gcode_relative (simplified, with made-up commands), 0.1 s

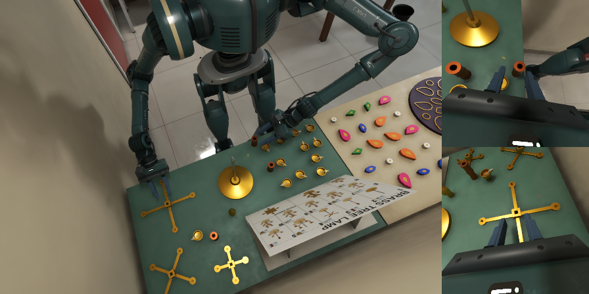R 352 -455 51, 73 0 -68, 0 -100 0, 38. L 292 -17 62, -11 -73 -68, -99 16 -1, 42. Base. Camera 691 -263 913, -45 8 -89, 36 93 -9

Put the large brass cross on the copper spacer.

T2 G91 G1 X-1.6 Y1.2 Z-0.2
